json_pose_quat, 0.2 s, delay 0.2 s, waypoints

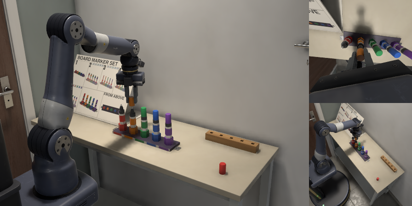R 498 16 166, 0 1 -100, 39 -92 -1, 22. Base. Camera -559 -887 693, 75 55 -37, 59 -81 -3
{"arm": {"position": [0.498, 0.016, 0.166], "rotation": [0.003, -0.980, -0.201, 0.000], "gripper": 0.022}, "base": [0.000, 0.000, 0.000]}

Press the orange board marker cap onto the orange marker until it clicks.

{"arm": {"position": [0.498, 0.016, 0.150], "rotation": [0.001, -0.980, -0.201, 0.001], "gripper": 0.000}, "base": [0.000, 0.000, 0.001]}
